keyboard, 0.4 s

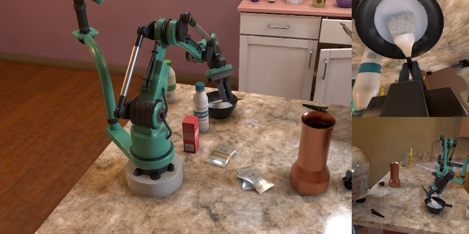R 117 605 1045, 24 82 -52, 91 0 42, 9. Camera 683, -3 54 84, 100 6 0

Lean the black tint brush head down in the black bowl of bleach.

> a1 f15 w2 x3
